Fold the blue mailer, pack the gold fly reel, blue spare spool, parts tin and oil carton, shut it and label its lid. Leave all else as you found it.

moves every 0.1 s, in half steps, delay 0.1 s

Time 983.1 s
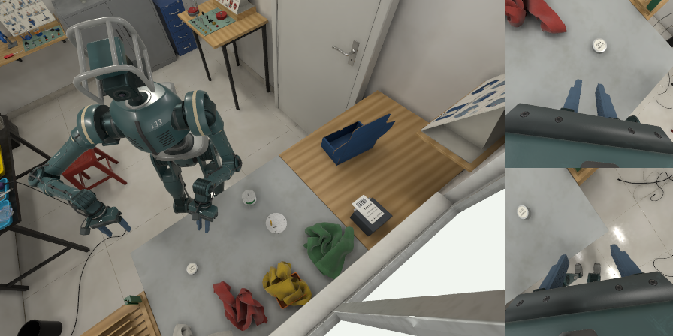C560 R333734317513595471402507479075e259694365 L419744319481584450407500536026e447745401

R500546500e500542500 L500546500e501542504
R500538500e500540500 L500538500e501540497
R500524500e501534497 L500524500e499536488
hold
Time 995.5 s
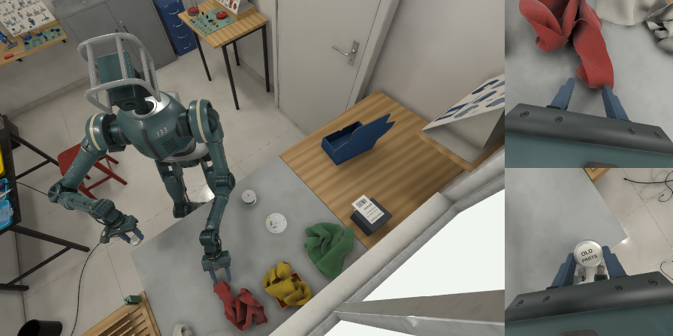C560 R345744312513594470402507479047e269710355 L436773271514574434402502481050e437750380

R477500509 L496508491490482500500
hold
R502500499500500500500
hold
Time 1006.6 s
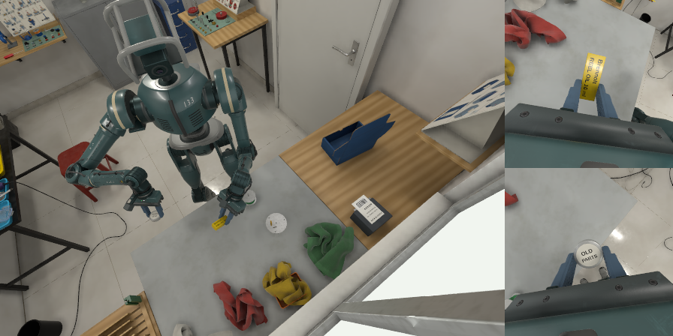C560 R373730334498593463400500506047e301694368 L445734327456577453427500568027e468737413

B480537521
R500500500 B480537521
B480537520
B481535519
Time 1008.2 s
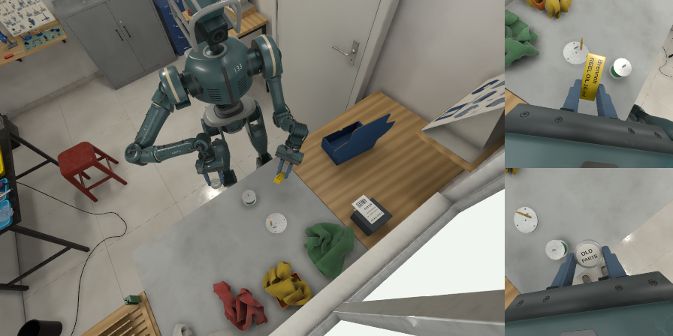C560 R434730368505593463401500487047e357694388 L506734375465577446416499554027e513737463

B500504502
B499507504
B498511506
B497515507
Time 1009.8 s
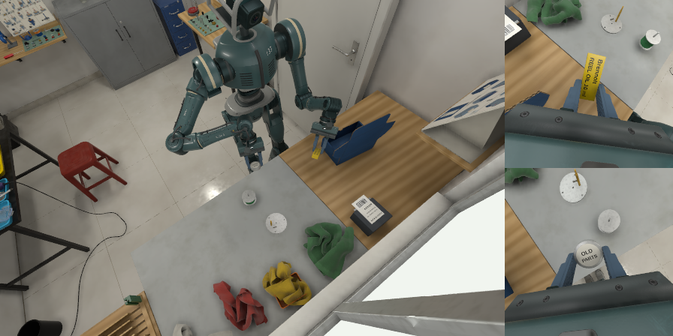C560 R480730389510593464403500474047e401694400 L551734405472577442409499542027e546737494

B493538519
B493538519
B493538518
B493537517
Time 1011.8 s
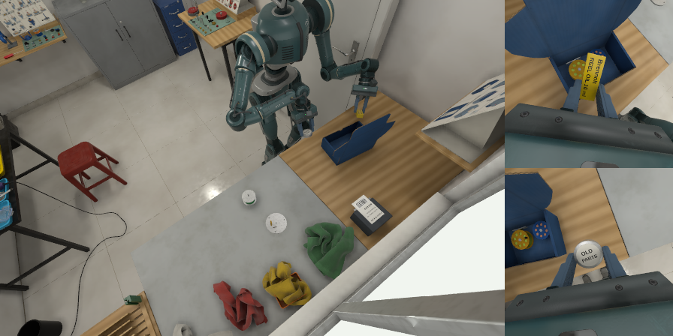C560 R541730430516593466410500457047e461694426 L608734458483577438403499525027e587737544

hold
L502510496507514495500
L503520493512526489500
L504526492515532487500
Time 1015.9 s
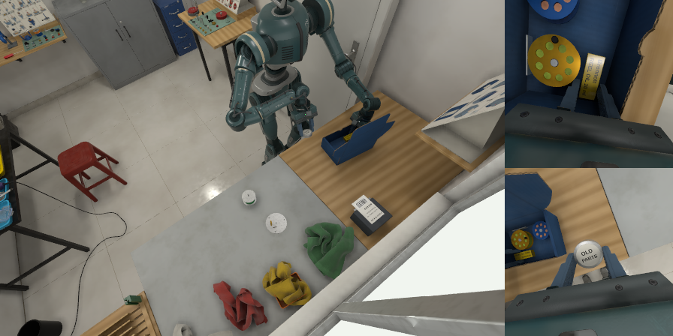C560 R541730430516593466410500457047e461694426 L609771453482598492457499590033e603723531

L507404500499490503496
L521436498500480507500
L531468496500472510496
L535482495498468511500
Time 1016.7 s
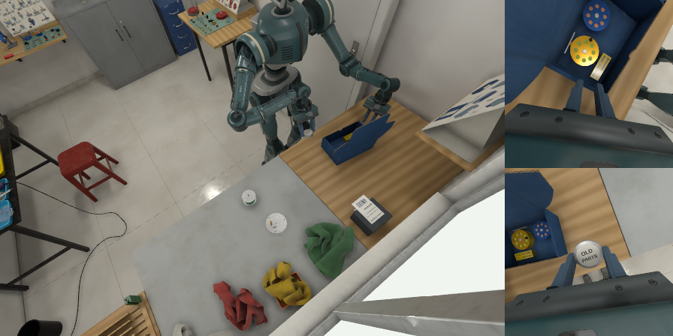C560 R544732430516593468410500457047e465696426 L620748452476596483430495571021e607718528

R596546519513500505500 L538486496498466511496
R594546521513500505500 L538484496498466511500
R593546519513498505500 L538484496498466511497
R594546518513498505500 L538484496498466511500
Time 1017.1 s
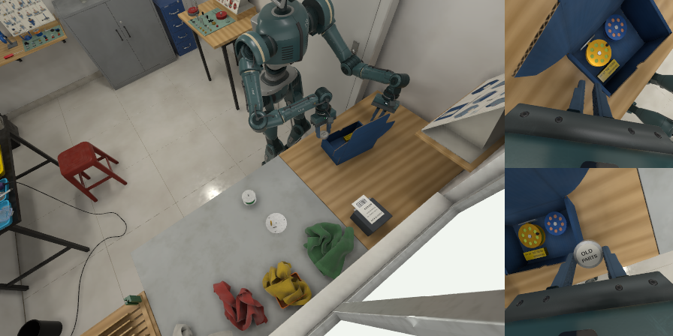C560 R565742434510597478409499458047e487702428 L628744451473593475414489550015e609716528

R587540518512500504500 L537484494498468511500
R554524512 L537484494498466511500
L540484495497466509496
R502500499500500500500 L538484496497466509500
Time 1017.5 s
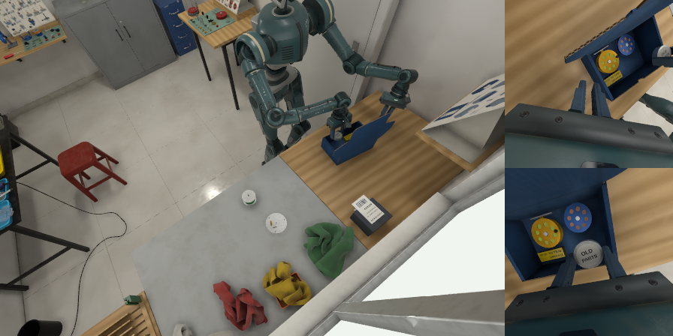C560 R582750438506599486410500457047e504705434 L637741449472590467406481527012e611714527

L538484496498466511495
R500500500 L540484495498466511500
L538484488500468510500
L525488466498474508500
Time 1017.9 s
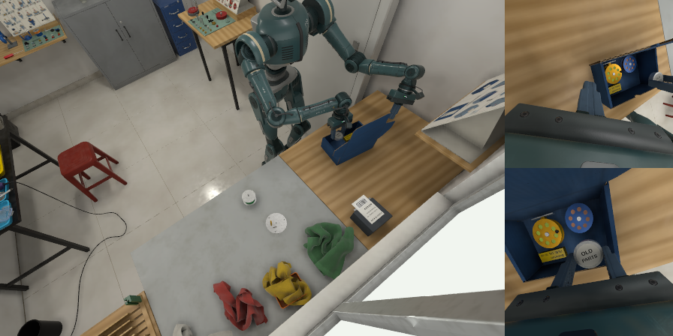C560 R582750438506599486410500457047e505705434 L646737448475587458404473502000e613711526

L512492446499482506500
L503496462499490503500
L501498487
hold
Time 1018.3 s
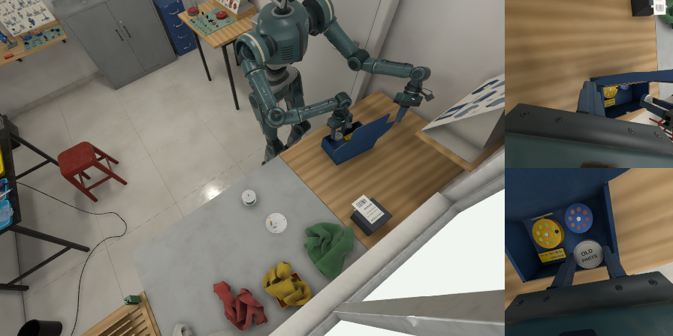C560 R582750437506599486410500457047e505705434 L649735440477586454406468488000e614704521

R500500500
hold
hold
R499500498e497494495
hold
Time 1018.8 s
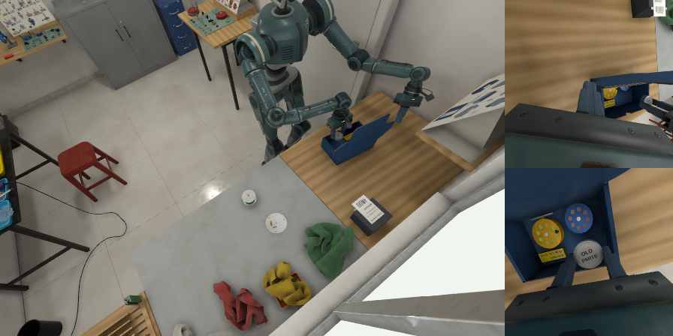C560 R582750437506599486410500457047e505705434 L649735440477586454406469488000e614704521

R499498498
hold
hold
hold
R498538501
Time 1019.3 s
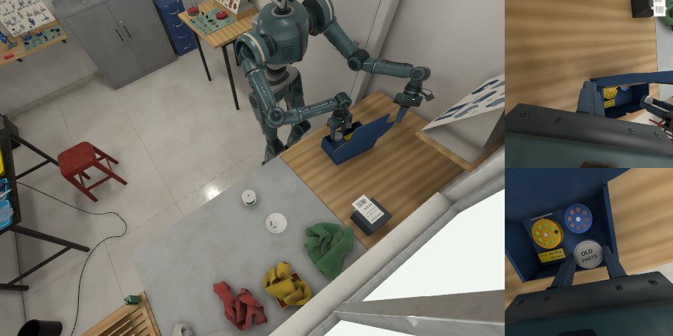C560 R582750437506599486410500457047e504704434 L649735440477586454406469488000e614705521

R498578501500498500500
R497594502
R498586501
R498564501
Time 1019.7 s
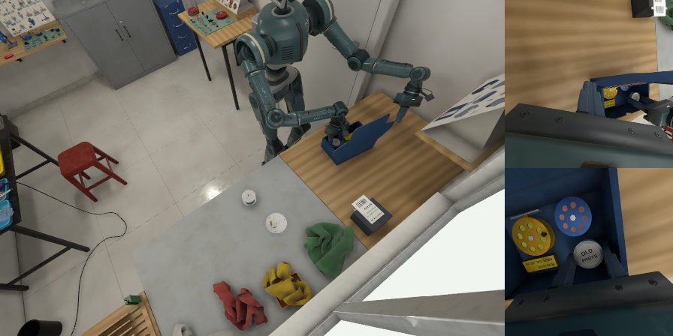C560 R582766437506599486410500457047e503709437 L649735440477586454406469488000e614705521

R501540502499500498510
R500518500499500498508
R500506500500500500500
R500500500
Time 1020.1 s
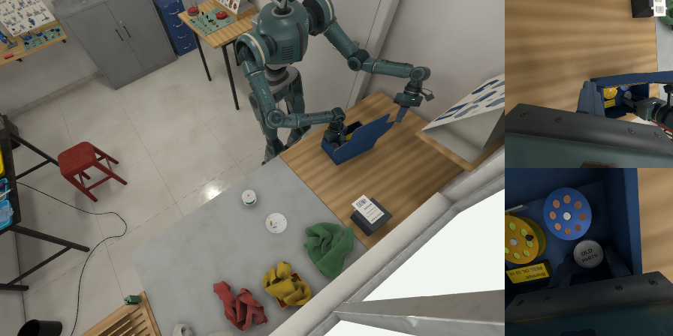C560 R582774437507599485410500456055e503713440 L649735440477586454406469488000e614705521

hold
hold
hold
R500452500e499480484
R502406499e501464473 L499500503500498500500
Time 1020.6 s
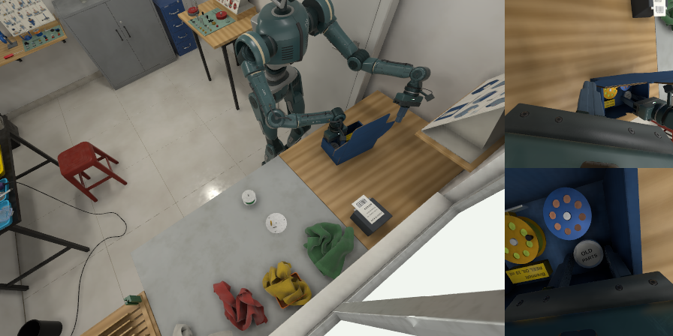C560 R582773437506599486410500456055e503713440 L649735440477586454406469488000e614705521

R503390498502504499500e504460473
R502396496506510498494 L501500502
R505418494511518495500
R508446494514528493495
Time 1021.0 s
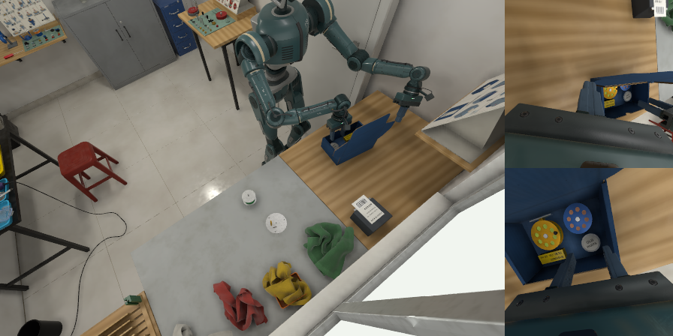C560 R582750437508599488408503461049e503705434 L649735440478586454406469487000e614705521

R510458493516532492500
R512460492518532490495
R510460490518532490500
R509458492517532493495
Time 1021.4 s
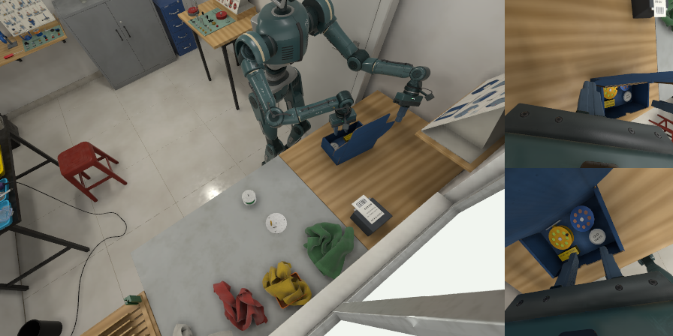C560 R584740435513599498402513485040e503703433 L649735440478586454406469487000e614705521

R509458492517532493500
R512460492516532492495
R510460490516532492500
R510460490518532490496
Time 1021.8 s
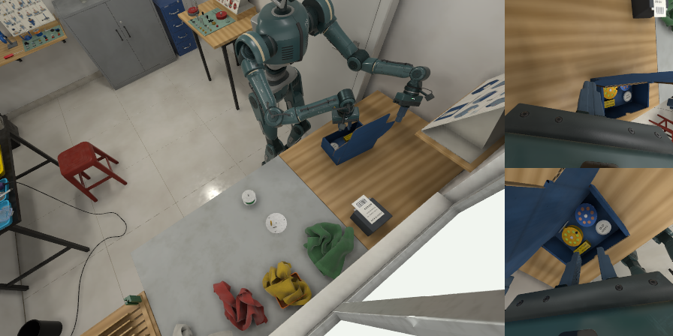C560 R586731434520598507403519511030e504702433 L649735440478586454406469487000e614705521

R512458492518532490500
R510460490516532492495e497492495
R510458490516532492500
R510458490516534492495
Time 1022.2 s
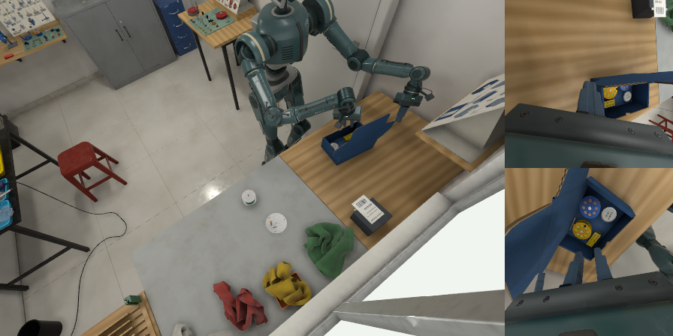C560 R589722432530595513410523538021e504701432 L649735440478586454406469487000e614705521

R510460490516532492500
R512458489518532490495
R512458489518532490500
R512458489515532490500
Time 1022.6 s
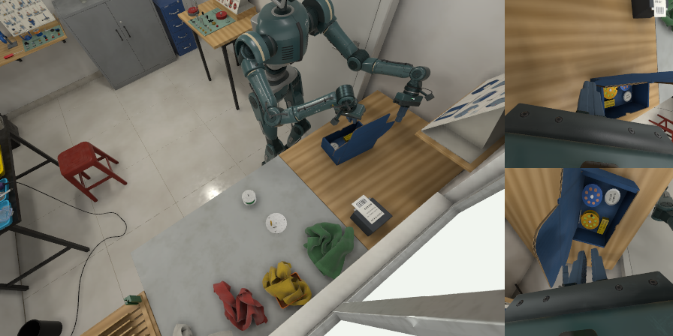C560 R591712430540590517425522562011e504700432 L649735440478586454406469487000e614705521

R512458489515532490500
R511458488516532492490
R511458488518532490500
R514460481516530492500
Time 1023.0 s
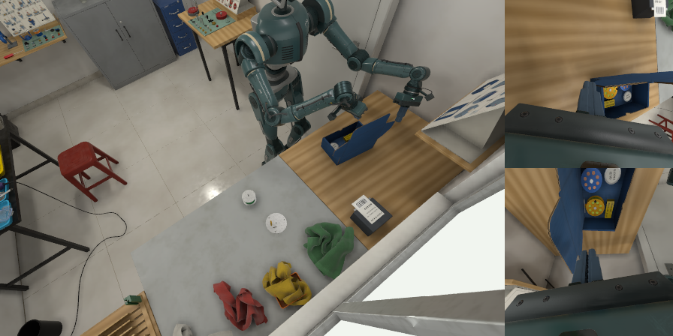C560 R594703427551585516444518581000e505700432 L649735440478586454406469487000e614705521

R526476453511522495500
R538492428507514495500
R527500448
hold
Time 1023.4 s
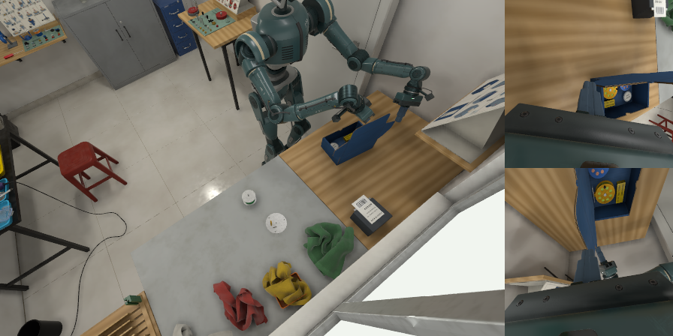C560 R600698416557581515457513589000e508696431 L649735440478586454406469487000e614705521

hold
hold
hold
hold
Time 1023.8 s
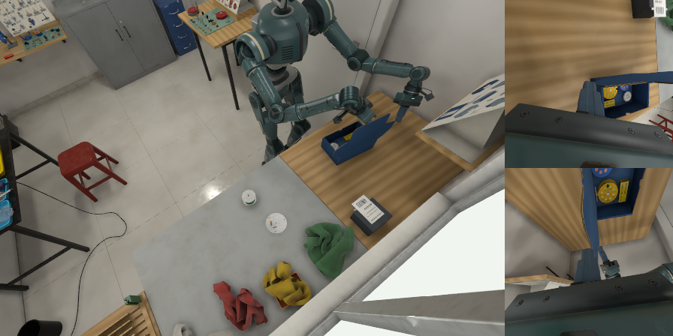C560 R600698416557581515457514589000e509695431 L649735440478586454406469487000e614705521

R498514501
R499528506
R497528509
R493522515
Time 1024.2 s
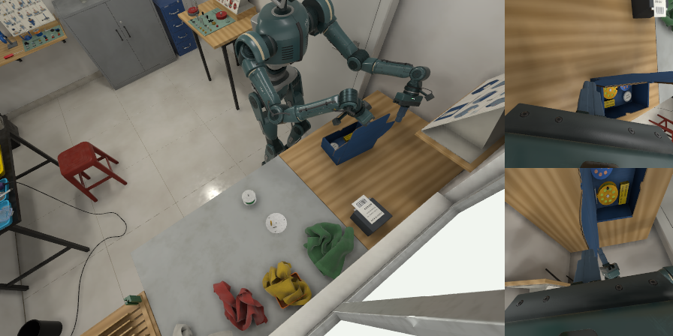C560 R600701417557581514457514589000e508697432 L649735440478586454406469487000e614705521

R488522525
R485526532e479522502
R483534536
R481546540
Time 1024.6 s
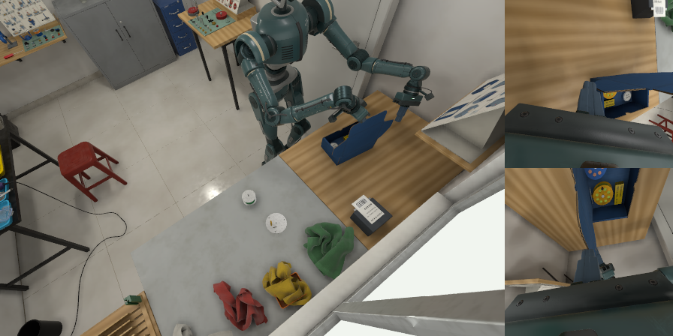C560 R597702422559580514457516589000e505700432 L649735441478586454406469488000e614705521

R482560537
R484574530
R490568521
R491560516
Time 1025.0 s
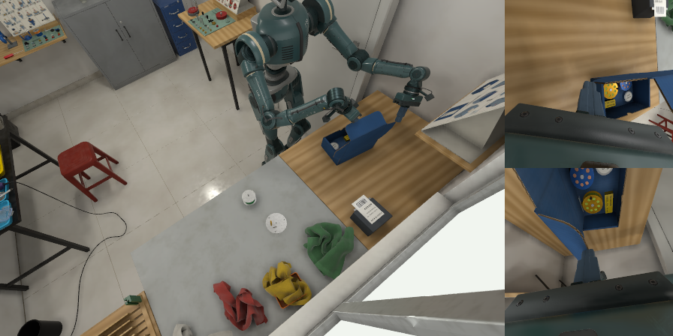C560 R593712430557581515457514589000e499708435 L649736440477586454406469487000e614705521

R496560505
R503562493
R506562484
R509556477
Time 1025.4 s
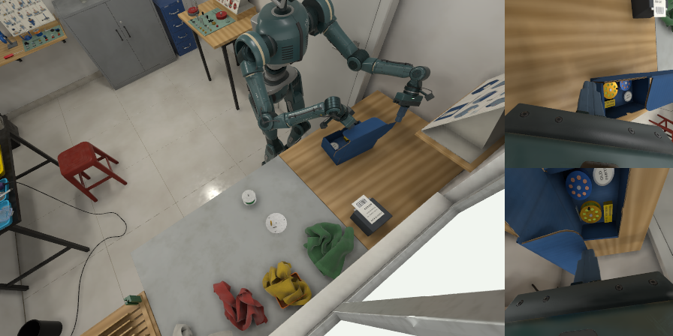C560 R593725431557581515457514589000e496714438 L649735440478586454406469487000e614705521

R511544473
R512534472
R508522480
R502508492498502501500
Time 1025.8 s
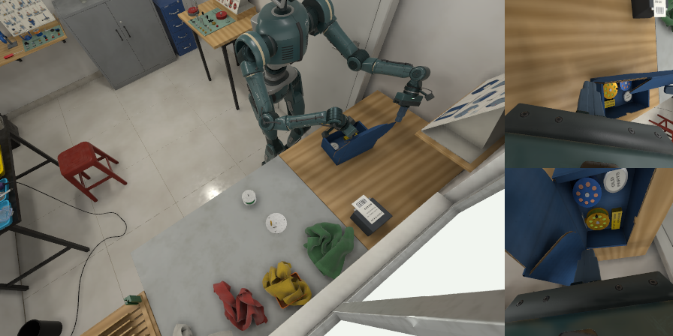C560 R596733425557581515457514589000e496716439 L649735440478586454406469487000e614705521

R490484517
R477464537
R452452535496500501500e460500488
R430454521489500502500e443494481
